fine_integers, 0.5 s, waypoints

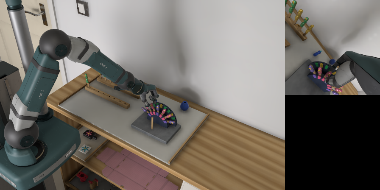R 247 542 130, 25 8 -97, 5 99 10, 12, tips 15 28 125, 15 65 126, 6 44 74. Base. Camera 873 -405 1075, -46 64 -62, 81 58 0
24717,54188,13001,964,28877,1303,1190,1523,2780,12483,1504,6547,12579,639,4393,7373,0,0,0

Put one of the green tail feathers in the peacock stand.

17869,57733,15013,498,29782,1114,1329,1535,2708,12487,1490,6586,12580,637,4389,7424,-4,0,-1
